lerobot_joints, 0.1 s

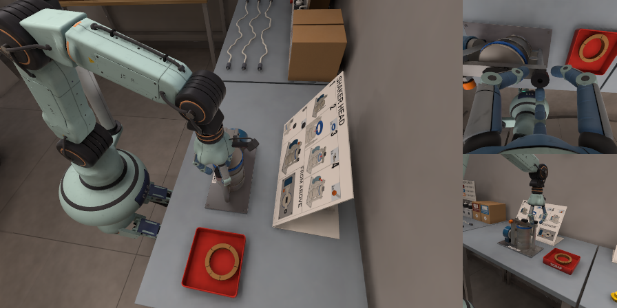R joints 16 2 98 3 69 106, 407 -112 196, 1 0 -100, -54 -84 0, 42, tips 0 -29 146, 25 15 147, -25 15 147. Torso joints 181. Camera 506 -439 731, -11 58 -81, 99 6 -9
{"j1.pos": 16.1, "j2.pos": 2.5, "j3.pos": 97.6, "j4.pos": 3.1, "j5.pos": 69.2, "j6.pos": 105.6, "grip.pos": 30, "thumb_x.pos": 0.0, "thumb_y.pos": -28.7, "thumb_z.pos": 146.4, "index_x.pos": 25.3, "index_y.pos": 14.8, "index_z.pos": 146.7, "middle_x.pos": -25.2, "middle_y.pos": 14.8, "middle_z.pos": 146.8, "t1.pos": 180.9}

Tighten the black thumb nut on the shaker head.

{"j1.pos": 16.2, "j2.pos": 2.7, "j3.pos": 97.4, "j4.pos": 3.2, "j5.pos": 69.5, "j6.pos": 79.2, "grip.pos": 29, "thumb_x.pos": 0.0, "thumb_y.pos": -28.9, "thumb_z.pos": 146.4, "index_x.pos": 25.1, "index_y.pos": 14.7, "index_z.pos": 146.9, "middle_x.pos": -25.0, "middle_y.pos": 14.6, "middle_z.pos": 147.0, "t1.pos": 180.9}
